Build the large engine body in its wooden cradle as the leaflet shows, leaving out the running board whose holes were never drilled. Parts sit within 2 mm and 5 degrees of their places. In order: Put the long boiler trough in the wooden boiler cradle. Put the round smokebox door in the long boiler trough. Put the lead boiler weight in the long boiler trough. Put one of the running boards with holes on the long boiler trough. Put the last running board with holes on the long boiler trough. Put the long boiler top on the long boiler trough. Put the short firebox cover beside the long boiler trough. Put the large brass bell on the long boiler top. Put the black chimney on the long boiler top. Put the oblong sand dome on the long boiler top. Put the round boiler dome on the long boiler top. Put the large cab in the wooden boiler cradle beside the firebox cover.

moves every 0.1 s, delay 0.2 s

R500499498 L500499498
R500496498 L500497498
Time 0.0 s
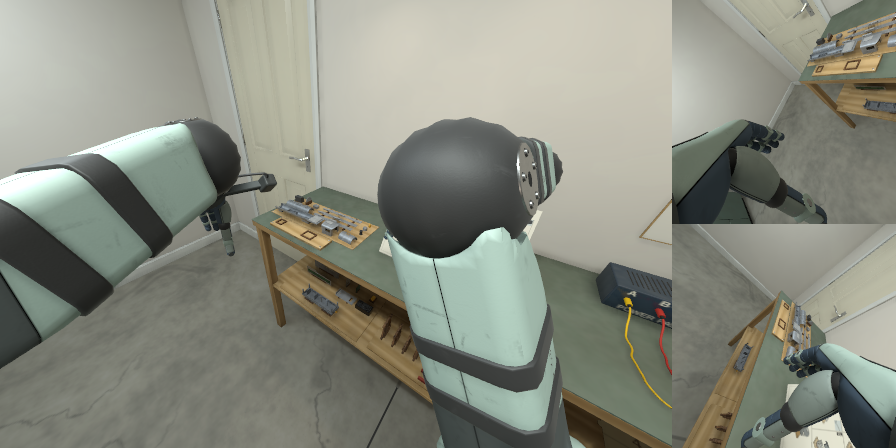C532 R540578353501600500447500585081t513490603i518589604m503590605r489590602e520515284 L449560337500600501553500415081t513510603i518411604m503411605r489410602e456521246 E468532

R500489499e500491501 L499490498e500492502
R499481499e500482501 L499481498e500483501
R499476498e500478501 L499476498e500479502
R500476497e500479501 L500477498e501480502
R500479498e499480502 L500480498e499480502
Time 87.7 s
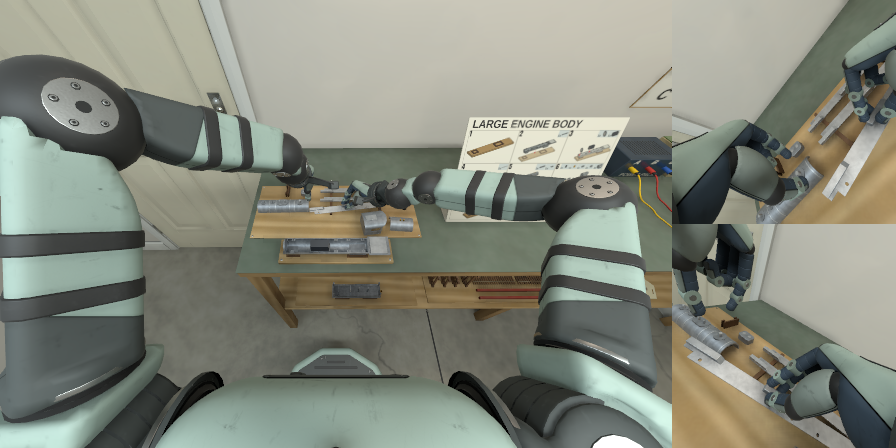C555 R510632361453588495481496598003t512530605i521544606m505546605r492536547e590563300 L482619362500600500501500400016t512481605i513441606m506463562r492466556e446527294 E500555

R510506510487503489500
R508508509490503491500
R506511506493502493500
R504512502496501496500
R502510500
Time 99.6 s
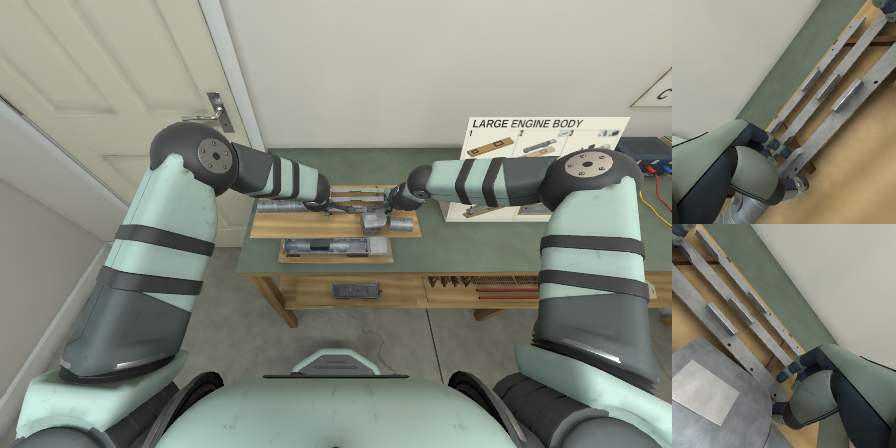C555 R542643364502600501502499600016t513520604i513559605m505536562r492533556e582553302 L493643366501600505499505400016t512481605i513441606m506463562r492466556e458546304 E500555

L499499499501501500500
R500499499500499500500t500501500i500499500 L499499499501501501500t500498500i500503500
Rt500505500i500496500 Lt500495500i500506500
Lt500495500
R499500499i500496500 Lt500495500i500506500
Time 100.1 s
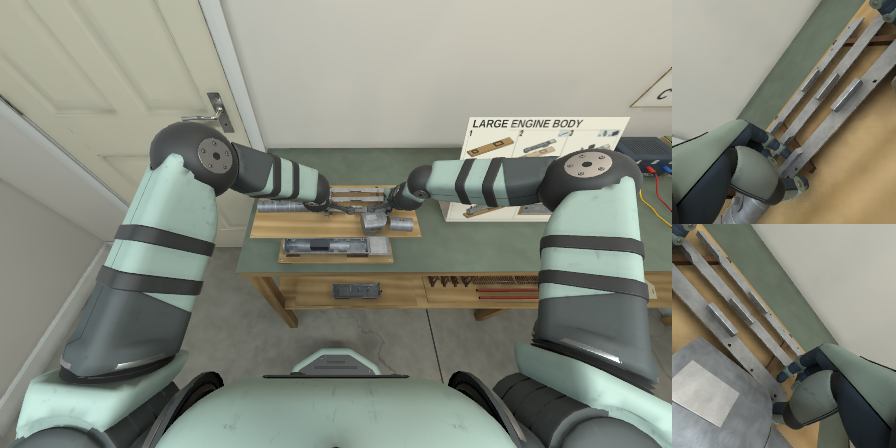C555 R542643364501600501501499600015t513520604i513559605m505536562r492533556e582553302 L493643366500600506498506400015t512480605i513442606m506463562r492466556e458546304 E500555

Rt500504500i500496500 Lt500496500i500506500
R499499499t500504500i500496500 Lt500499499i500503499
Ri500495500 Lt500495499i501506498m500500499r500500499
Rt500502499i500497499 Lt500492498i501507497m500500497r500500497
Rt500506498i501493498m500500498r500500498 Lt501491498i501507498
Rm500500497 Li501507498m500500497
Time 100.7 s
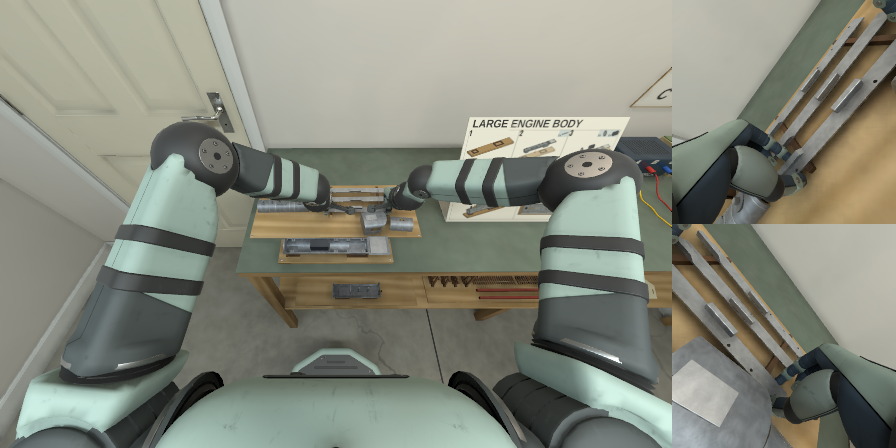C555 R542643365501600501501499600008t513525605i513554606m505536562r492533556e582553302 L493643366500600506498506400008t513477605i513448606m506463562r492466556e459546304 E500555

Rt500509498i500493498r500500497 Lm500500497r500500498
Rm500500497 Lr500500498
Ri501493498r500500498
Rm500500497r500500498 Lm500500497r500500498
hold
R499498499t501507498m500500497r500500498
R499493499 L499494499r500499499
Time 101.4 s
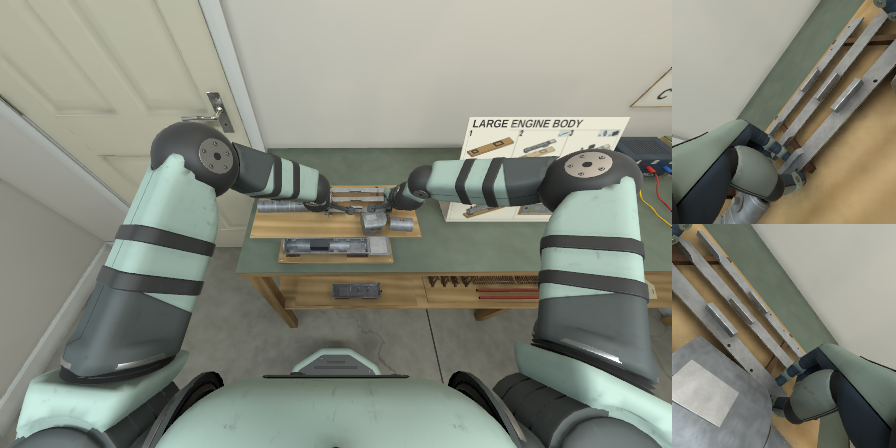C555 R542643365501600501501499600007t513526604i513553605m505537558r492533552e582553302 L493643366500600506498506400007t513475604i513448605m506463557r492466551e459546304 E500555

R499487499 L499487499
R499478498m500501499r500501499 L499477499
R499471498 L500471498r499499499
R499467498e504486493 L499468499
R498468497 L498468497
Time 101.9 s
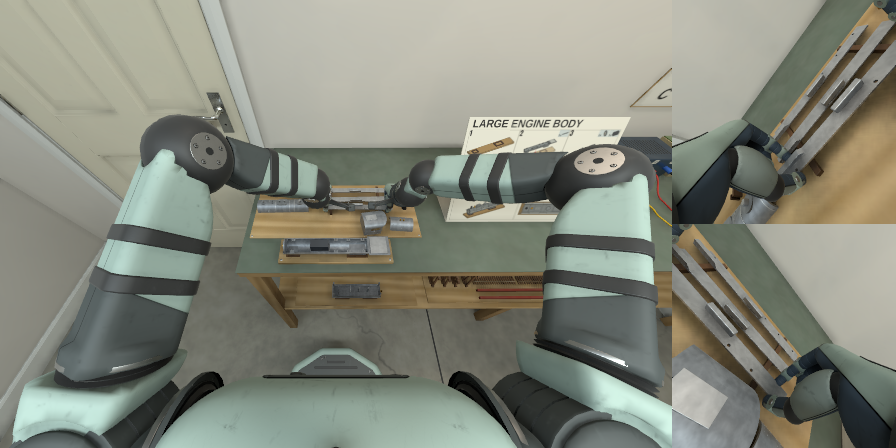C555 R542638364501600501501499600007t513526604i513553605m505537555r492534550e583550300 L493638366500600506498505400007t513476604i513448605m506463554r492465549e458542302 E500555

R493472490r500501499 L493472489
R485477480 L485477480
R476486469500499500500 L476486468500499500500e476481488
R471494461 L471495459
R469499458500499500500 L469499456500499500500
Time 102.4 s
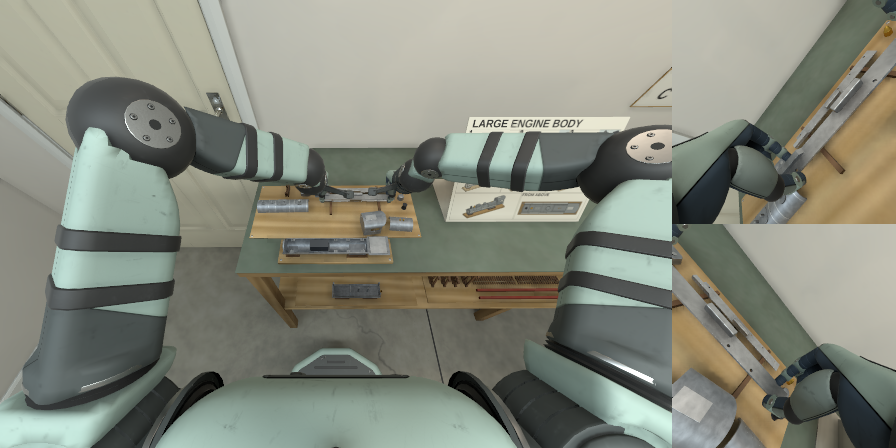C555 R539623360501600501501499600007t513526604i513553605m505538554r492535549e583541296 L490624362500600506498506400007t513476604i513448605m506463554r491465548e453530296 E500555

R469501458 L469500457500499500500
R471504460499499500500 L471504459500499500500
R475508464 L475509463
R484515477 L484515476
R493520490e490514511 L494520490
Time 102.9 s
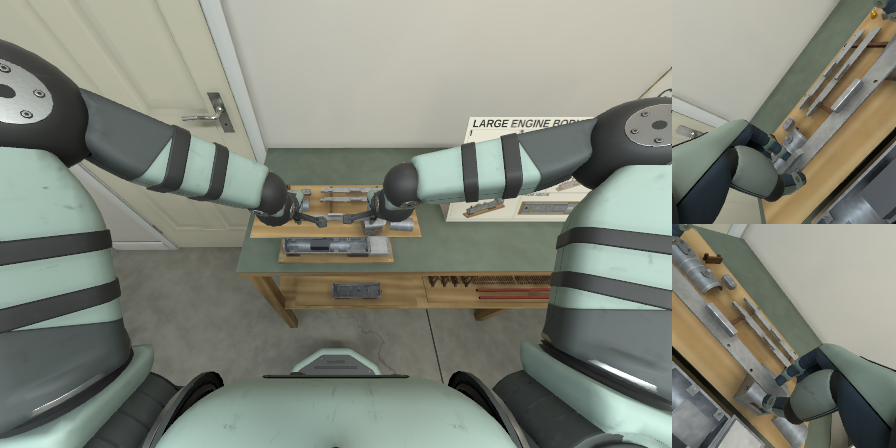C555 R524622340502600501500499600007t513526604i513553605m505538554r492535548e574535297 L475623340500600506500506400007t513476604i513448605m506463554r491465548e440522289 E500555

R499519498 L499519498
R501514500500500501500 L501514500
R501507499 L501507498
hold
hold
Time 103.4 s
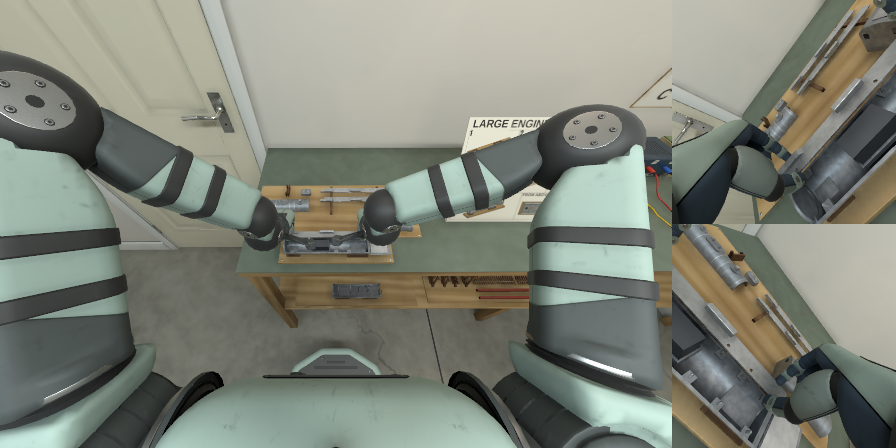C555 R520631334501600501500499600007t513526604i513553605m505538554r492535548e567540301 L470632334500600506500506400007t513476604i513448605m506463554r491465548e439526292 E500555

hold
R500500499
hold
L501499500
L502499500
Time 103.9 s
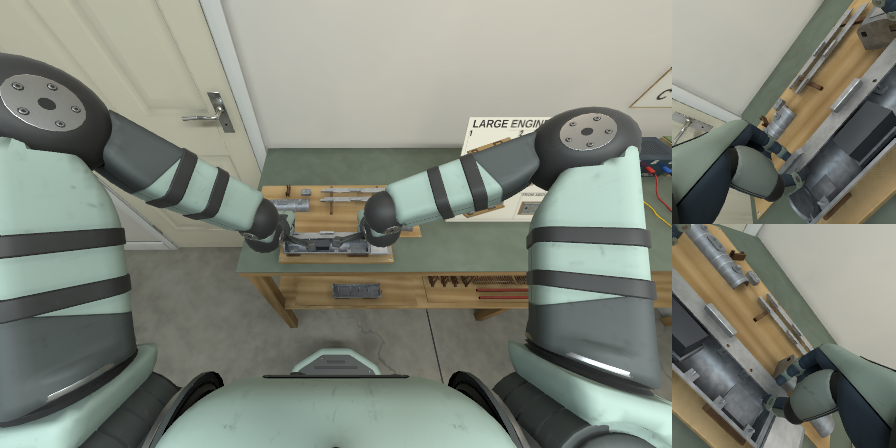C555 R520632334501600501499499600007t513526604i513553605m505538554r492535548e567540302 L470633334500600506500506400007t513476604i513448605m506463554r491465548e440526293 E500555

hold
R500499499
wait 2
R500500499 L500500499
R500501500 L500501500
L500501500500499500500
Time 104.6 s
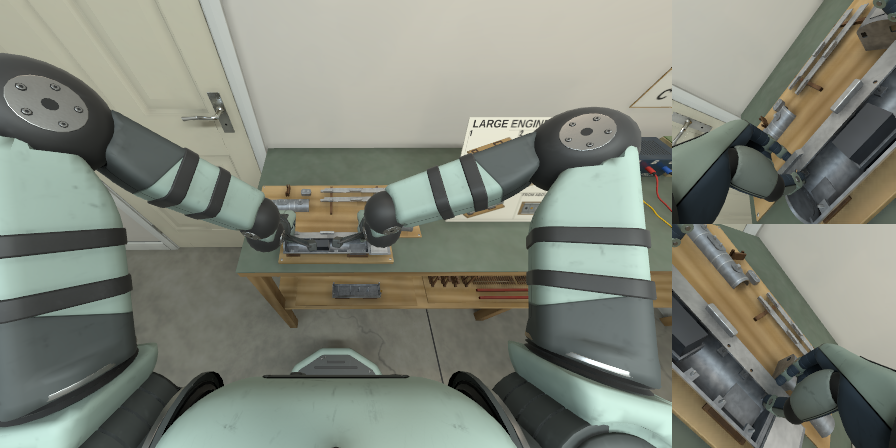C555 R520632334501600501499499600007t513526604i513553605m505538554r492535548e567540301 L471633335500600506500506400007t512475604i513448605m506463554r491465548e440526293 E500555

hold
hold
hold
hold
hold
L500499498
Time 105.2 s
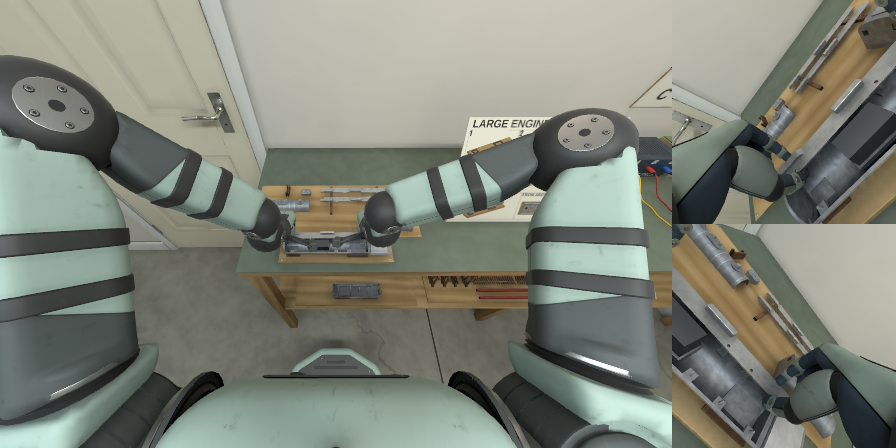C555 R520632334501600501499499600007t513526604i513553605m505538554r492535548e567541302 L471633335500600506501506400007t512475604i513448605m506463554r491465548e441527294 E500555

hold
R501499498
hold
hold
R500501499 L500500499
R499502499 L500501499
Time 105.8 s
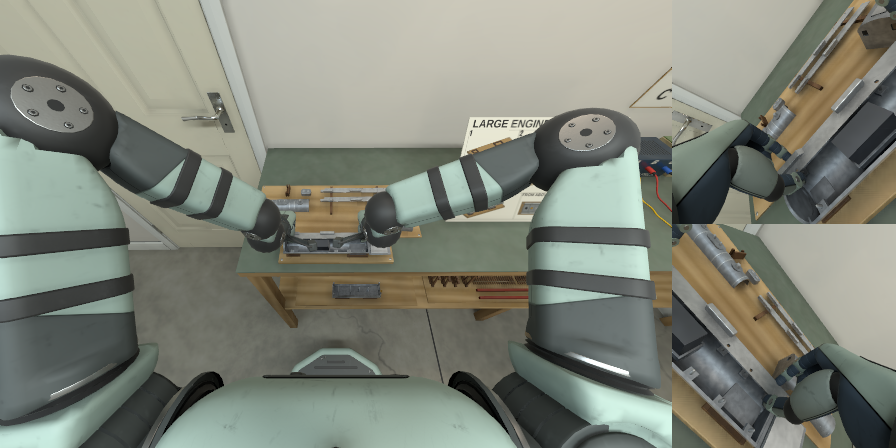C555 R520632334501600501499499600007t513526604i513553605m505538554r492535548e568541302 L471633335500600506501506400007t513475604i513448605m506463554r491465548e441527294 E500555

R499503499 L500502499
R500503499 L500503499
hold
hold
hold
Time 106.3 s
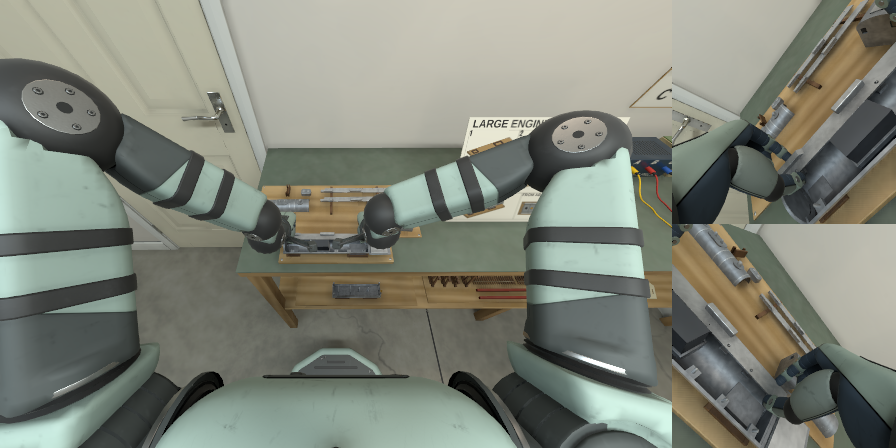C555 R520634334501600501499499600007t513526604i513553605m505538554r492535548e567542302 L471634335499600506501506400007t513476604i513448605m506463554r491465548e441527294 E500555

R500502498 L500502499
R500504499t500506499i500495499 L500504499t500494499i501505499
R500503499t500502500i500498500 L500504499t500498500i500502500
Rt500499500i501500500 Lt500501500i500499500
Ri500501500
Rt500499500 Lt500501500
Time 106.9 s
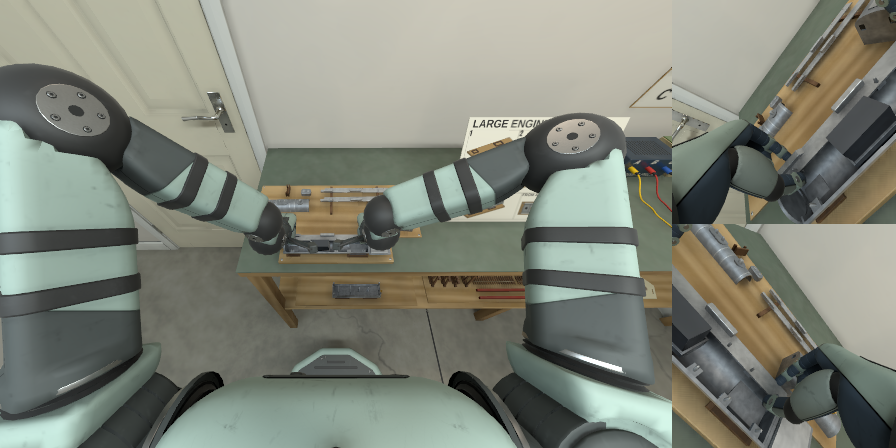C555 R520635334501600501499499600008t513526605i513554606m505538554r492535548e567542303 L471636335500600506501506400008t512476605i513448606m506463554r491465548e441529295 E500555

R500500499t500499500i500501500 Lt500501500i500499500
Rt500497500i500503500 Lt500503500i499497500
Rt500496500 Lt501505500i500496500
Rm500500502r500499502 Lt500503500i500495500m500500501r500500501
Rm500499504r500499504 Lt500501500i500497500m500501503r500501504
Rm500499506r500499505 Lm500500505
